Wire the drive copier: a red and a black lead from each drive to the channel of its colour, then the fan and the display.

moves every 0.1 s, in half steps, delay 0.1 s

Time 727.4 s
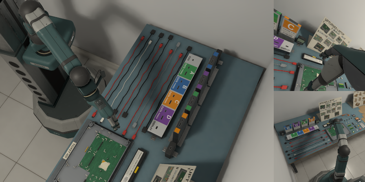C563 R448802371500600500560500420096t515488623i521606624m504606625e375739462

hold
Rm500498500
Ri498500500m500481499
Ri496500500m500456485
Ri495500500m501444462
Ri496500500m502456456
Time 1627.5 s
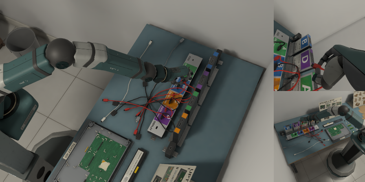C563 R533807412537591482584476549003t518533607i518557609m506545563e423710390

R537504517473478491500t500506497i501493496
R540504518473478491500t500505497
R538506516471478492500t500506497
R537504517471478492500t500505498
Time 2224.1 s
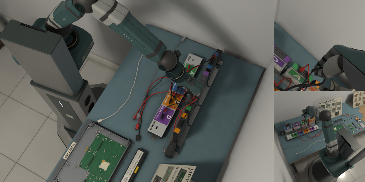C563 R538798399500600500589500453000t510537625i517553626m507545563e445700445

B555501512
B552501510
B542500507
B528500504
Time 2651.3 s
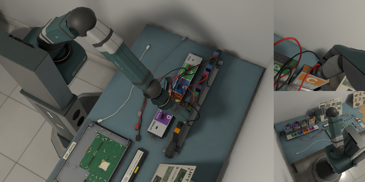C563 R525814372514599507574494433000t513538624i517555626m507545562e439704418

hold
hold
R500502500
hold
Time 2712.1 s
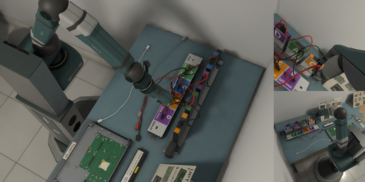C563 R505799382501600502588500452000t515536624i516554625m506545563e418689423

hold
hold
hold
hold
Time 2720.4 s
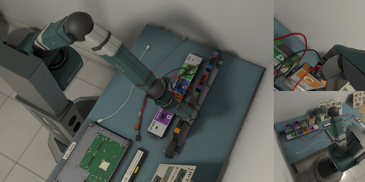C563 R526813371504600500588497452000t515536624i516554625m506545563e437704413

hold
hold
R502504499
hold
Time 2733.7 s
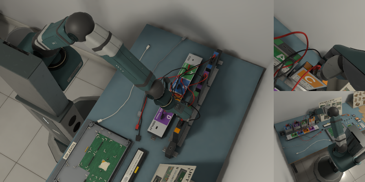C563 R526814372504600499588496453000t514536624i516553625m506545563e437705413

R500512497497494503500
R497512497
R496514495503502500500i504478489
R495514494504508499500
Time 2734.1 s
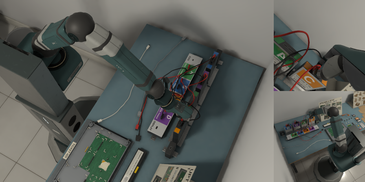C563 R526814372503600498589496454000t514536624i517553625m506545563e437705413

R494514492506510498500
R495516494506510498500
R496516495503504500500
R497516497498496504500
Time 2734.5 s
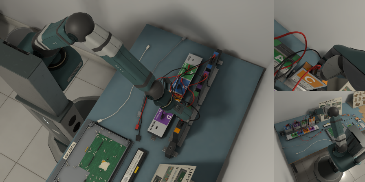C563 R526814371506600501586496449000t514536624i517552625m506545563e437705413

hold
R497518497
R497518497500498503500
hold
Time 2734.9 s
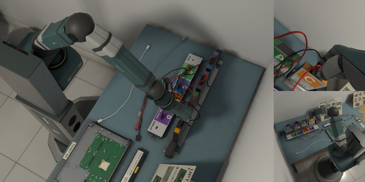C563 R526814371504600500587496451000t514536624i517552625m506545563e438705413

hold
R497514497t503522491i503480490
R497512497t503520493i503482492
R499510498t502518494i502483493
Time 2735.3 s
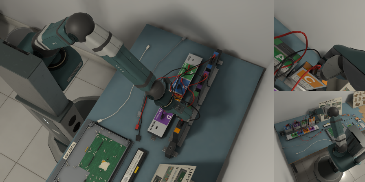C563 R526814371504600500588497452000t514536624i517552625m506545563e437705413

R499508498t503517494i503485493
Rt502516495i502485494
R499508498i499485494
Rt501515495i500486494
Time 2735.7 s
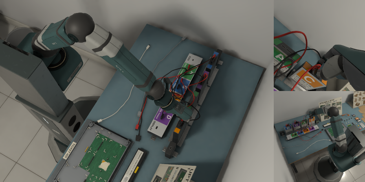C563 R526814371504600500588497452000t514536624i516553625m506545563e437705413

hold
Rt503514496i503486495
R499504498i502487495
R499502498t502513496
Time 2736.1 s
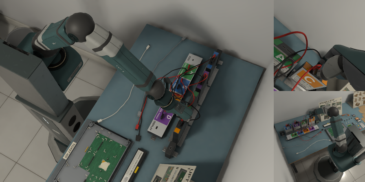C563 R526814372503600500588497452000t514536624i517554626m506545563e437705413

R499500498
R499496498
R499494498
R499492498i502487495
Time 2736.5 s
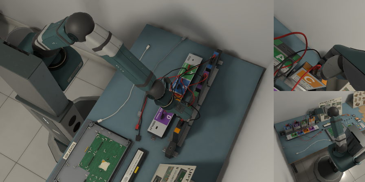C563 R526813371503600500588497452000t513536624i516554626m506545563e437705413

Rt503512496
hold
hold
R500484500
R498468501
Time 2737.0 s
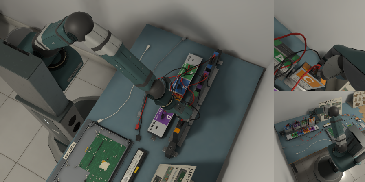C563 R525812371503600500588497452000t513536624i516554626m506545563e436704413

R484460508501500502500
R462464510501500504500
R438470494498498507500
R419480473494498508500
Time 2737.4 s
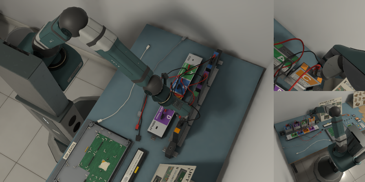C563 R520805372501600500588499452000t513536624i516554626m506545563e429698416

R409488464491500508500
R411490464492500506500
R443494477494500505500
R478498489
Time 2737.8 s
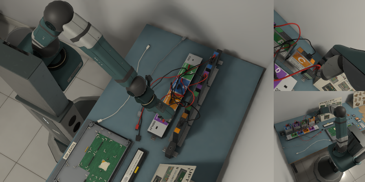C563 R502802366497600494588500452000t513536624i516554626m506545563e420692416

hold
hold
hold
Rt504512496i502488495
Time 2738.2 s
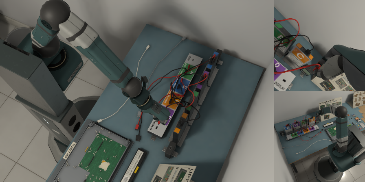C563 R501802365496600494588500452000t513536624i516554626m506545563e420692416

B504500500
B516500500
B532500501
B545500501
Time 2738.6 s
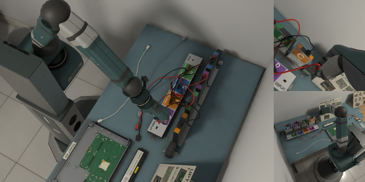C563 R503802368496600494588501452000t514536624i516554625m506545563e423692422

B553500501
B554500501
B548500501
B537500501
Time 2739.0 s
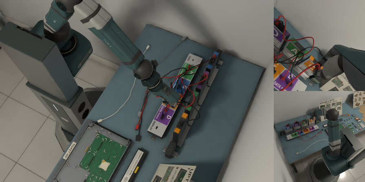C563 R514802388496600494588501453000t514536624i516554625m506545563e434692441

B521500501
hold
hold
hold
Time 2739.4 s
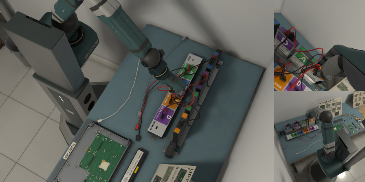C563 R518802395496600494588501453000t514536624i516554625m506545563e437692446

hold
hold
hold
hold
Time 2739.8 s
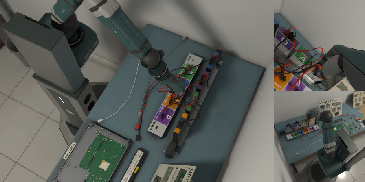C563 R518802395496600494588501453000t514536624i516554625m506545563e437692446

hold
hold
hold
R516488459503510497500
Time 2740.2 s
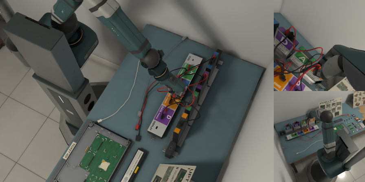C563 R518802395496600494588501453000t514536624i516554625m506545563e437692446

R531480421505518496500
R536490402505520496500
R531510408503518495500
R521536437502512496500
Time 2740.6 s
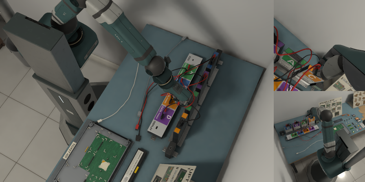C563 R524800379498600498582500443000t514536624i516554625m506545563e442699437

R510558464500506497500
R501558482
R497544487499502498500
R497522493
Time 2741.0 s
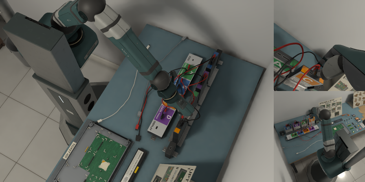C563 R526811372499600498579500439000t514536624i516554625m506545563e447705432

R499508498
hold
hold
R497502500
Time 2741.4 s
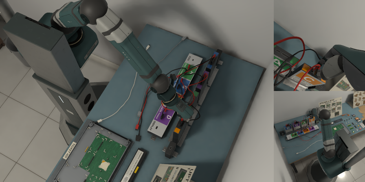C563 R526813372499600498579499439000t514536624i516554625m506545563e447706431

R497506500
R497506500
R500504500
R500502500
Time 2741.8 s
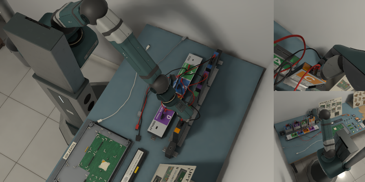C563 R526814371499600498579499439000t514536624i516554625m506545563e448706431

Rt505512496i502488496
hold
hold
hold
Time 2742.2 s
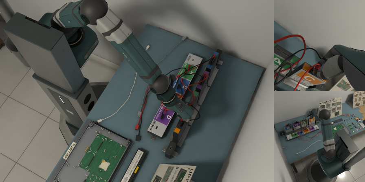C563 R526814371499600498579499439000t514537624i516554626m506545563e448706431

R500502500
R500504500
R500506500
R500506500
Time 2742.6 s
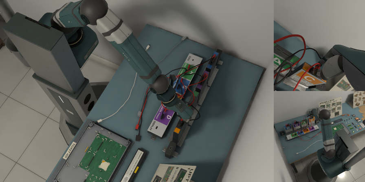C563 R526814371499600498579499439000t515537624i516554626m506545563e448706431

R500506500
Rt501512497
hold
hold
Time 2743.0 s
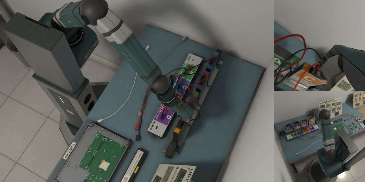C563 R526814371499600498579499439000t514537624i516554626m506545563e448706431

Rt502512496i502486495
hold
R500498500
R498496501
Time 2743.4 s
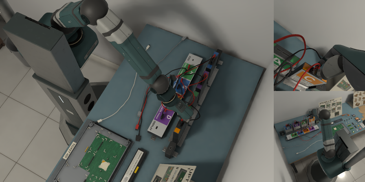C563 R526814371499600498579499439000t514537624i516555626m506545563e448706431

R497496503
hold
R500500503
R501502502
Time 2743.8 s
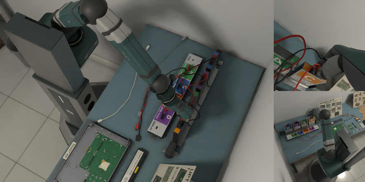C563 R525813372499600498579499439000t514537624i516554626m506545563e447706431

R500502500
hold
hold
hold
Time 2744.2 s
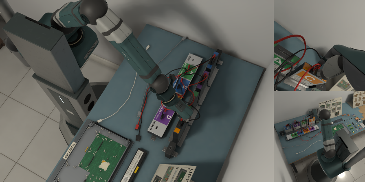C563 R525813372499600498579499439000t514537624i516554626m506545563e447706431

R500502500
R501504502
R501506502
hold
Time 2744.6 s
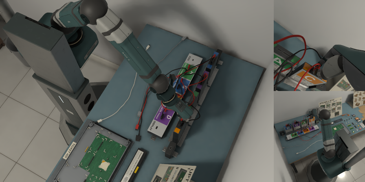C563 R526814372499600498579499439000t513537624i516554626m506545563e448706431

R500508500
hold
hold
hold
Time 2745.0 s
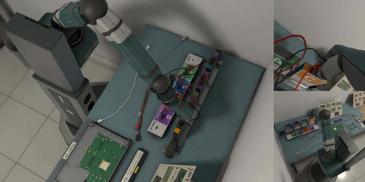C563 R526814372500600498579499439000t513537624i516554626m506545563e448706431

R500502500
R500498500
R500496500
R500496503
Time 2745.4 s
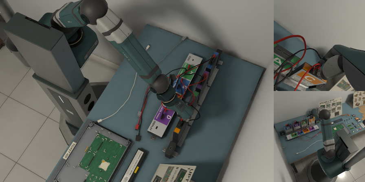C563 R526813372499600498579499439000t513537624i516554626m506545563e447706431

R500498503
hold
R500502500
hold
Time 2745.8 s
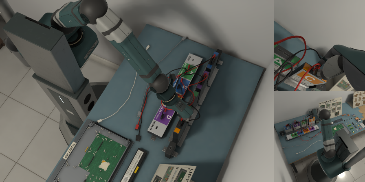C563 R526813372499600498579499439000t513537624i516554626m506545563e447706431

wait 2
R502500499
R503502500
R501504502
R500506500
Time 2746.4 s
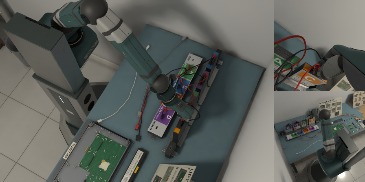C563 R526814372499600498579499439000t513537624i516554626m506545563e448706431

hold
hold
hold
R501504502497496503500t504514496i503484494
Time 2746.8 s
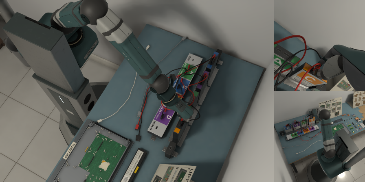C563 R526814372499600498579499439000t513537624i516554626m506545563e448706431

R503506503495492504500t504515495
R501506504495492504500
hold
R498506501502504499500
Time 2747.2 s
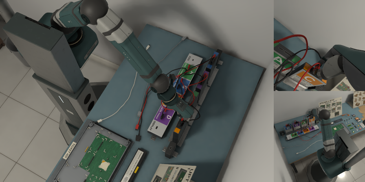C563 R526814372498600495582499443000t514537624i517554626m506545563e448706431

R496506498506510498500
R497506497509514495500
R497506497507512497500
R499506498503504500500
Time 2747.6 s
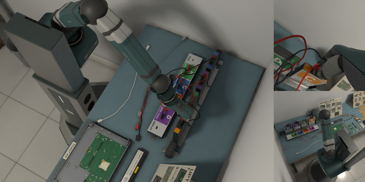C563 R526814372500600499578499437000t513538624i517554626m506545563e448706431

R501506502498496501500
R503506503497494503500
R500506503497496503500
hold
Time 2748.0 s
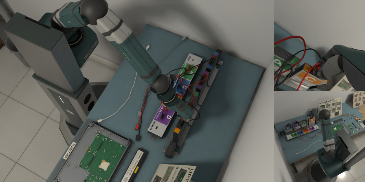C563 R526814372500600498579499438000t513538624i517554626m506545563e448706431

hold
R501508502497496503500t503516495i502482493
R501508502495492504500t504517494i503481492
R500508503495492504500
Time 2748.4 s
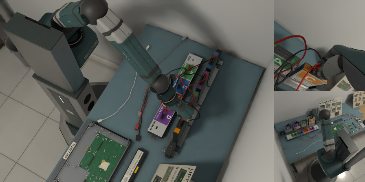C563 R526814372499600497580499440000t512538624i516554626m506545563e448706431

R498510504
R497510503503502500500
R494510499506510498500
R495510497509514495500
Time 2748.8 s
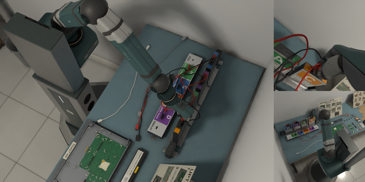C563 R526814372499600496581499441000t512538624i516554626m506545563e448706431

R497510497507512497500
R500512500503504500500
R500512503500496503500
R500512503498494504500
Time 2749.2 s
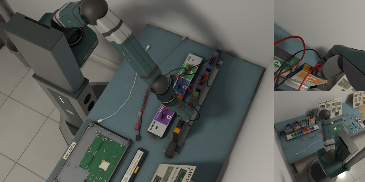C563 R526814372501600499577499437000t512538624i516554626m506545563e448706431

R500512503497496503500
hold
hold
R498512501500496503500t505520492i504478490
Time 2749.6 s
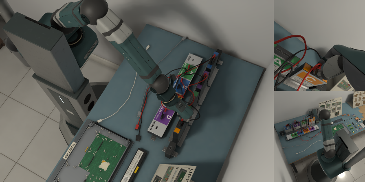C563 R526814372500600498579499439000t512538624i516554626m506545563e448706431

R500514503498492504500t505522491i504476489
R499514506497494503500t506523491i505475488
R498514504498496501500t505523491
R497514503503502500500
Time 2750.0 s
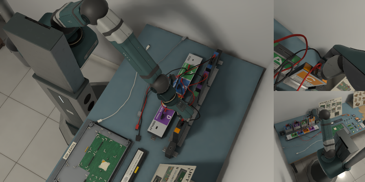C563 R526814372499600495581498442000t511539623i517554626m506545563e448706431

R496514501507508499500
R496514498509510498500
R496514498506510498500
R497514500503502500500
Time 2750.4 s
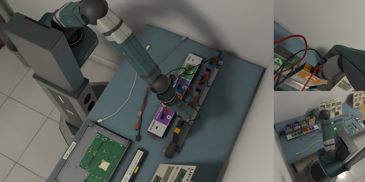C563 R526814372500600499578499437000t509539623i516553626m506545563e448706431

R498516501500496503500
R500516503497494503500
hold
hold
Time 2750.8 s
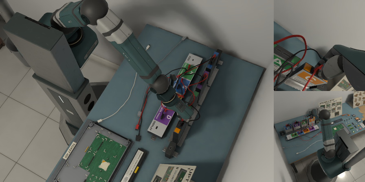C563 R526814372500600498579498439000t509539623i516553626m506545563e448706431

R498514501t508520492i504478490
R498512501t508516495i503482493
R498508501t508513496i503485494
R497506503t507511497i501487495
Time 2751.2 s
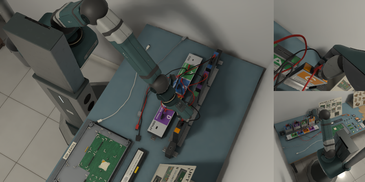C563 R526814372500600498579499439000t510539623i519553626m506545563e448706431

R497504503t506509497i498488495
R497502503t506508498i499489496
Rt506508498i500489496
Ri501490497
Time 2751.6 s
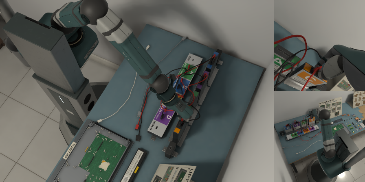C563 R526814372500600498579499439000t510537624i516553626m506545563e448706431

Rt506509498
Ri502491497
Rt505509498
hold
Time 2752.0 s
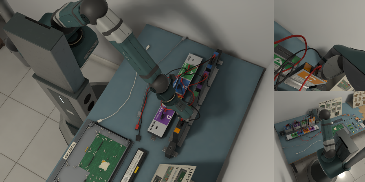C563 R526814372500600498579499439000t511536624i517553626m506545563e448706431

Rt505509498i501492497m500500501
R500502500t504508498
Rm500500502
Rt504508498i500493497
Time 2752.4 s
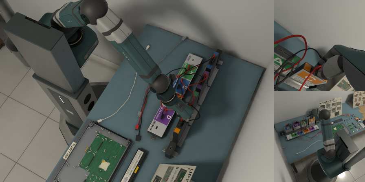C563 R526814372500600498579499439000t511536624i517553626m506545564e448706431

Ri501493498
hold
R500500500
Rt504507498m500500501
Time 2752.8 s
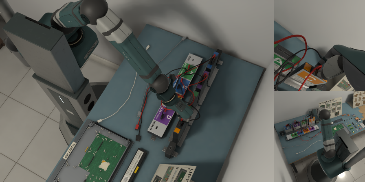C563 R526814372499600498579499439000t511536624i517554626m506545565e448706431

hold
hold
R500500500
R500498500t504510497i501490496
